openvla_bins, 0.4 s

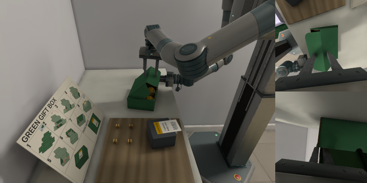R 73 -90 1177, -97 -6 22, -22 53 -82, 16. L 76 -105 1040, 1 72 70, -98 -12 14, 52. Base. Camera 689, -1 -83 -56

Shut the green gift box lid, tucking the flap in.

158 128 119 129 131 124 32 128 128 128 128 128 128 104 128 128 128
